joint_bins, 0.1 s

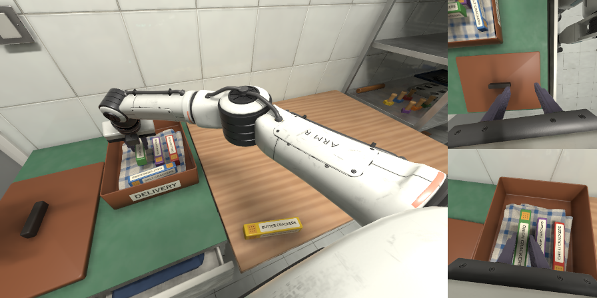R joints 89 -9 -100 40 76 -62 59, 684 59 75, 47 7 -88, -3 -99 -10, 31. L joints 115 63 -105 103 102 -95 -51, 440 338 182, 0 0 -100, -100 0 0, 66. Torso joints 345. Base. Head -25 44. Camera 145 -35 498, 65 -30 -70, -42 -91 0

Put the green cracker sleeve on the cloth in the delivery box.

125 127 127 127 126 131 128 56 128 128 128 128 128 128 128 131 128 128 128 128 128 128
